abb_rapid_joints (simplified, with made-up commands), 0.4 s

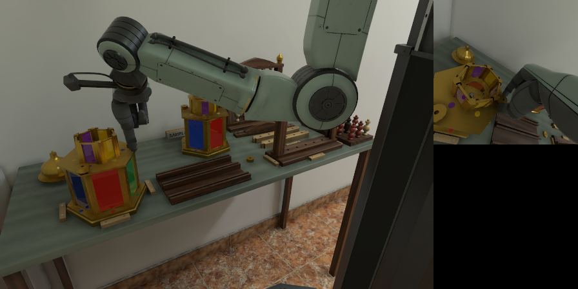R joints -4 -4 114 -35 -93 60, 497 -78 155, 0 -2 -100, 46 -89 2, 9, tips 19 36 149, 21 76 150, 8 54 83, -13 49 74. Torso joints 753. Base. Camera 201 469 423, 14 -89 -43, -99 -15 -1
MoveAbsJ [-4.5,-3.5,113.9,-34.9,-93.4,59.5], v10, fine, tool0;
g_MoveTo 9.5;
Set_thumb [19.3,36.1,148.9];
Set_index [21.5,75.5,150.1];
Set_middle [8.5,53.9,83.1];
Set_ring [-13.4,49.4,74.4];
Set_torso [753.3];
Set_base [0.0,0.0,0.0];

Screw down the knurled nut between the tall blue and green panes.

MoveAbsJ [-4.5,-3.5,113.9,-34.9,-93.5,59.5], v10, fine, tool0;
g_MoveTo 11.4;
Set_thumb [7.1,36.5,148.8];
Set_index [33.3,76.1,150.0];
Set_middle [8.5,53.8,82.3];
Set_ring [-13.5,49.3,74.5];
